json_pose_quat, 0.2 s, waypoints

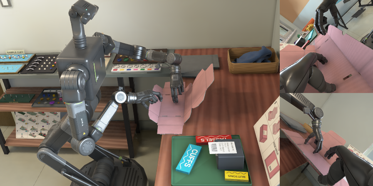R 359 23 61, 51 24 -82, 75 35 57, 62, tips 15 6 124, 24 82 125, 7 83 125, -10 40 66, -21 39 59. L 463 163 17, 9 -1 -100, -4 100 -2, 76, tips 16 0 124, 23 -91 126, 6 -92 125, -10 -40 66, -21 -39 59. Base. Camera 616 -1488 1083, -18 83 -52, 98 16 -10
{"right": {"position": [0.359, 0.023, 0.061], "rotation": [0.160, 0.515, 0.805, 0.249], "gripper": 0.062, "thumb": [0.015, 0.006, 0.124], "index": [0.024, 0.082, 0.125], "middle": [0.007, 0.083, 0.125], "ring": [-0.010, 0.040, 0.066], "little": [-0.021, 0.039, 0.059]}, "left": {"position": [0.463, 0.163, 0.017], "rotation": [0.047, -0.018, 0.999, -0.007], "gripper": 0.076, "thumb": [0.016, 0.000, 0.124], "index": [0.023, -0.091, 0.126], "middle": [0.006, -0.092, 0.125], "ring": [-0.010, -0.040, 0.066], "little": [-0.021, -0.039, 0.059]}, "base": [0.000, 0.000, 0.000]}

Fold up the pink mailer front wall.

{"right": {"position": [0.387, 0.023, 0.077], "rotation": [0.150, 0.518, 0.810, 0.229], "gripper": 0.047, "thumb": [0.015, 0.016, 0.124], "middle": [0.007, 0.082, 0.126], "ring": [-0.010, 0.040, 0.065]}, "left": {"position": [0.462, 0.164, 0.002], "rotation": [0.046, -0.019, 0.999, 0.000], "thumb": [0.013, -0.002, 0.124], "index": [0.024, -0.093, 0.126], "little": [-0.021, -0.039, 0.060]}}
